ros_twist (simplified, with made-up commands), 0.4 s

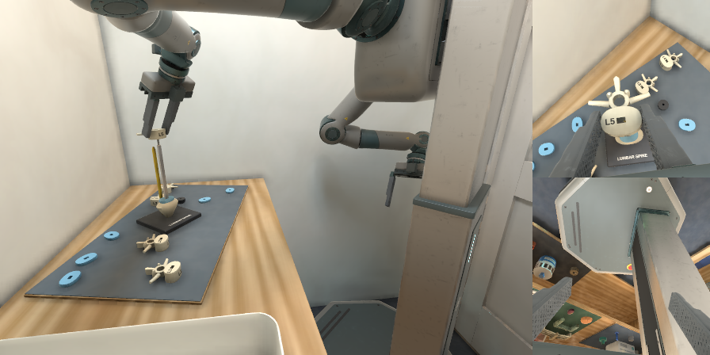R 45 -220 767, -10 52 -85, -99 0 12, 128. L 520 479 1089, 53 12 -84, 22 -98 -1, 51. Base. Camera -235 793 1192, 68 -67 -31, -71 -71 -2

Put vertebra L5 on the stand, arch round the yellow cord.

right_twist: {linear: {x: 0.000, y: 0.000, z: 0.000}, angular: {x: 0.00, y: 0.00, z: 0.00}}
right_gripper: {position: 0.128}
left_twist: {linear: {x: 0.000, y: 0.000, z: -0.021}, angular: {x: -0.01, y: 0.01, z: 0.00}}
left_gripper: {position: 0.043}
cmd_vel: {linear: {x: 0.000, y: 0.000}, angular: {z: 0.000}}
